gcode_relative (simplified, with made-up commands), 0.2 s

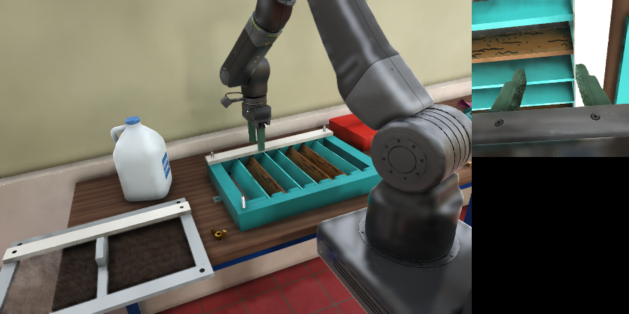R 565 94 110, 0 2 -100, 100 -1 0, 59. Base. Camera -301 420 533, 86 -25 -45, -33 -94 -9

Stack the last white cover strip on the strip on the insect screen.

G91 G1 X29.5 Y-40.4 Z-1.4 A-0.6 B0.5 C0.0 S59.4
